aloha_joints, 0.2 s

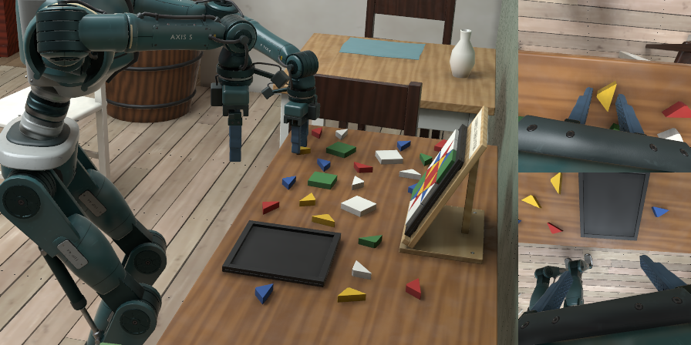R joints -15 111 16 106 110 -84 20, 386 -429 220, 0 0 -100, 0 -100 0, 110. L joints 80 9 -95 60 -95 79 -154, 554 39 22, 1 -1 -100, 43 90 0, 39. Torso joints 365. Base. Camera 363 -1884 818, 4 91 -41, 100 -4 2
[1.399, 0.162, -1.654, 1.048, -1.667, 1.382, -2.683, 0.35, -0.256, 1.946, 0.274, 1.846, 1.920, -1.474, 0.356, 1.00, 0.365, 0.000, 0.000, 0.000]

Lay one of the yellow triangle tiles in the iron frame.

[1.397, 0.161, -1.655, 1.046, -1.668, 1.380, -2.684, 0.35, -0.256, 1.946, 0.274, 1.845, 1.920, -1.474, 0.356, 1.00, 0.365, 0.000, 0.000, 0.000]
